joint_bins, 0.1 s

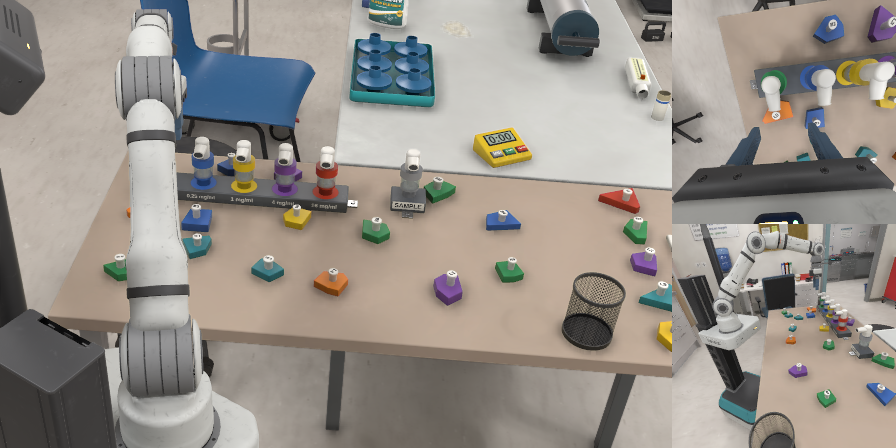R joints -42 36 70 0 74 14, 532 422 187, 1 1 -100, 46 -89 -1, 67. Torso joints 555. Base. Camera -646 -695 1109, 70 41 -58, 54 -84 5

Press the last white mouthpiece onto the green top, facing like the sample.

128 121 139 128 124 128 249 128 128 128 128
